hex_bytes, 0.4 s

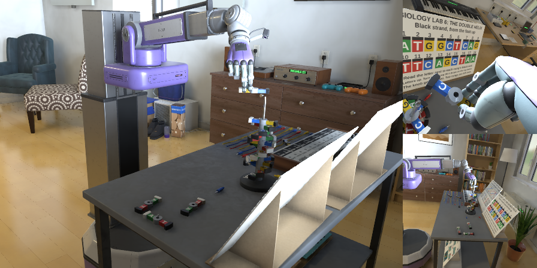R 142 195 1067, 9 100 -3, -6 -3 -100, 8, tips 15 36 122, 24 60 122, 6 58 123, -8 28 64, -17 31 56. Base. Camera 525, 1 31 95, 100 -3 0

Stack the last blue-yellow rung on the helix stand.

9A375280A83381953FFFF800800800800800800800800800800800800800800800800800800
